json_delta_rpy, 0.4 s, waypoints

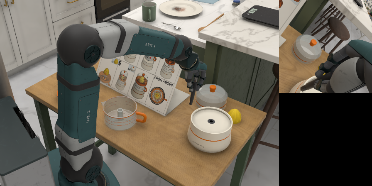R 542 77 205, 0 0 -100, 99 12 0, 5, tips 16 36 124, 24 54 125, 7 57 126. Base. Camera -156 -589 879, 46 66 -59, 82 -58 -1

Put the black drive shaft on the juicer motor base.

{"arm": {"position": {"x": 24.4, "y": -71.8, "z": -5.5}, "rotation": {"roll": -0.5, "pitch": 0.0, "yaw": -8.1}, "grip": 0.00, "thumb": {"thumb_x": -0.9, "thumb_y": 10.4, "thumb_z": -3.2}, "index": {"index_x": -0.5, "index_y": -3.1, "index_z": -1.4}, "middle": {"middle_x": -0.8, "middle_y": -7.8, "middle_z": -3.2}}, "base": {"forward": 0.1, "left": 0.0, "turn_left": 0.0}}
